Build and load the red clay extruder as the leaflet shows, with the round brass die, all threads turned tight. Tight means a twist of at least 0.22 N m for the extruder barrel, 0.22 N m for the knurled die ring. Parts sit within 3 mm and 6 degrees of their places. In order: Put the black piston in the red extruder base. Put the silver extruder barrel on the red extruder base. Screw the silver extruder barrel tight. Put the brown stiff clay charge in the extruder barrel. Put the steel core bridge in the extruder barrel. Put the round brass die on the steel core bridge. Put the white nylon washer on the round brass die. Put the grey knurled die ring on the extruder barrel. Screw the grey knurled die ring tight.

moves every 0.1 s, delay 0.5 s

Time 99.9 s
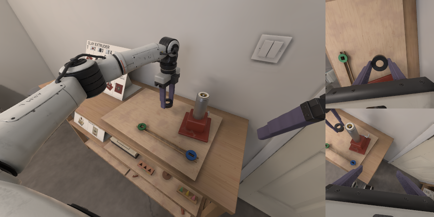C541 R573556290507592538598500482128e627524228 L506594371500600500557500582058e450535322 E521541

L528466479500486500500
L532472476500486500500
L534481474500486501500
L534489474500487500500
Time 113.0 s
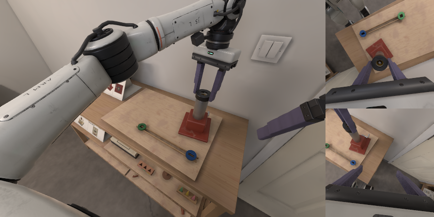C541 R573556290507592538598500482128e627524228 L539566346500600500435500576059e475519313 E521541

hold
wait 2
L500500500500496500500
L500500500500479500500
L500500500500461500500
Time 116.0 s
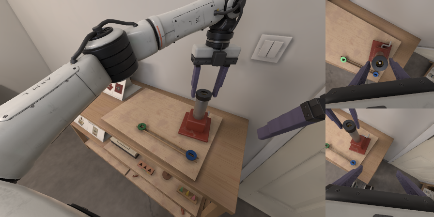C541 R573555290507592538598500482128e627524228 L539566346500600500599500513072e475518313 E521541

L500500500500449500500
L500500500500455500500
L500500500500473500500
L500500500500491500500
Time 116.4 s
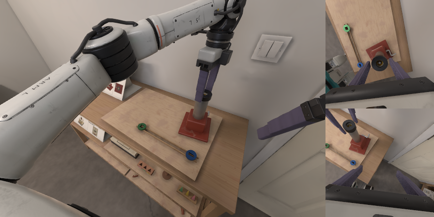C541 R573555290507592538598500482128e627524228 L539566346500600500565500576072e475518312 E521541

hold
L500500499500500500460
L500500499500500500460
L500500500500501500460
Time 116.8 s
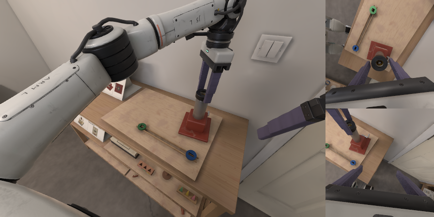C541 R573555290507592538598500482128e627524228 L539566346500600500490500599072e475518312 E521541

hold
L500500500500500500460
L500500500500500500490
L500500500500503500490
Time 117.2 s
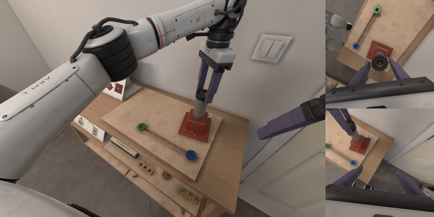C541 R573555290507592538598500482128e627524228 L539566346500600500486499599072e475518312 E521541

L500500500500520500490
L500500500500539500500
L500500500500549500500
L500500500500553500500
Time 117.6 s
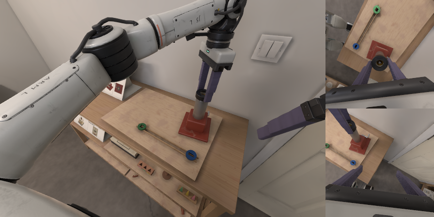C541 R573555290507592538598500482128e627524228 L539566346500600500487499599058e475518312 E521541

L500500500500554500500
L500500500500554501500
L500500501500554501500
L500500501500553500500
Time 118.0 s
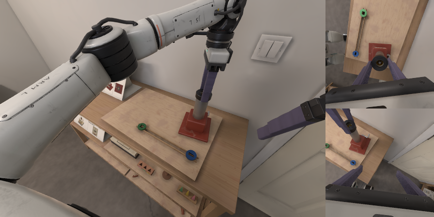C541 R573555290507592538598500482128e627524228 L539566346500600501527500596058e475518312 E521541

L500500501500553501500
L500500501500554501500
L500500501500554501500
L500500501500554501500
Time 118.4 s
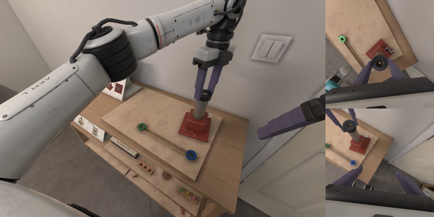C541 R573555290507592538598500482128e627524228 L539566346500600501589500545058e475518313 E521541

L500500501500554501500
L500500501501553501500
L500500501501553501500
L500500501501554500500
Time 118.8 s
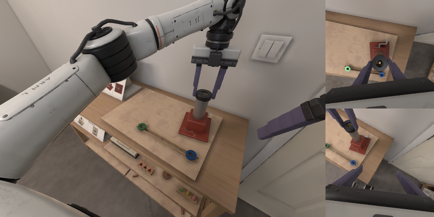C541 R573555290507592538598500482128e627524228 L539566346500600500597500474058e475518313 E521541

L500500501501554500500
L500500500501554500500
L500500500501554500500
L500500500501554500500
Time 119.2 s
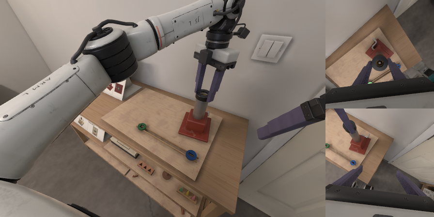C541 R573555290507592538598500482128e627524228 L539566346500600499537499407058e475518313 E521541

L500500500501554500500
L500500500501554500500
L500500500501554500500
L500500500501554500500
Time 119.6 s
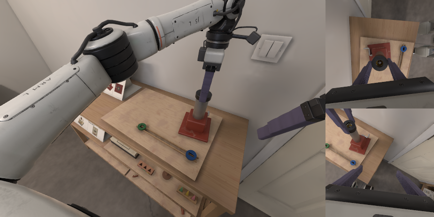C541 R573555290507592538598500482128e627524228 L539566346500600499466499406058e475519313 E521541

L500500500500553500500
L500500500500553500500
L500500500500551500500
L500500500500546500500
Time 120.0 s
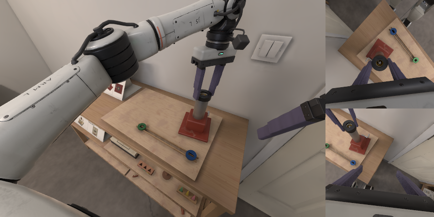C541 R573556290507592538598500482128e627524228 L539566346499600500404499472058e475519312 E521541

L500500500500528500500
hold
L500500500500501500500
hold
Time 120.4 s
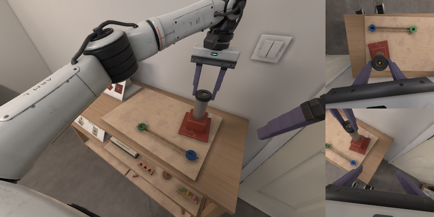C541 R573555290507592538598500482128e627524228 L539566346500600500414499551058e475519313 E521541

L500500500500500500514
hold
hold
hold
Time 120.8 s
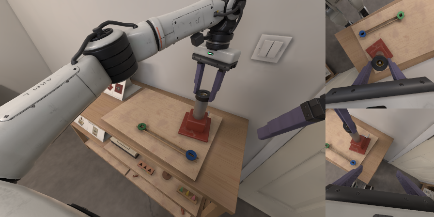C541 R573555290507592538598500482128e627524228 L539567346500600501436500577058e475519313 E521541

L500500500500497500500
L500500500500483500500
L500500500500467500500
L500500500500456500500
L500500500500449500500
